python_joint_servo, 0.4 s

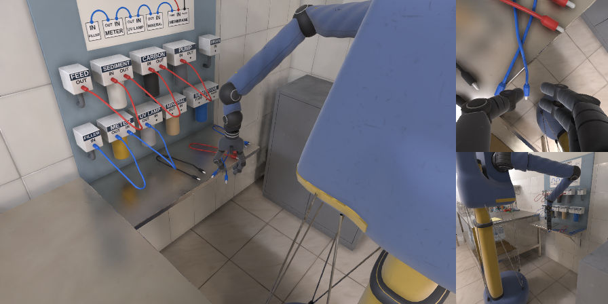R joints 80 25 -122 103 -57 -19 -61, 630 -92 799, 3 -2 -100, -68 -73 0, 27, tips 0 -26 176, 15 24 178, -15 24 178. Torso joints 896. Base. Camera -124 678 1644, 58 -58 -57, -69 -73 4
arm.servo_j([1.399, 0.430, -2.124, 1.791, -1.003, -0.324, -1.071])
arm.gripper.move(0.027)
arm.move_thumb(0.000, -0.026, 0.176)
arm.move_index(0.015, 0.024, 0.178)
arm.move_middle(-0.015, 0.024, 0.178)
torso.move(0.896)
base.move(0.000, 0.000, 0.000)

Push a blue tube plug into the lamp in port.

arm.servo_j([1.383, 0.413, -2.131, 1.769, -0.996, -0.345, -1.073])
arm.gripper.move(0.028)
arm.move_thumb(0.000, -0.026, 0.177)
arm.move_index(0.015, 0.025, 0.178)
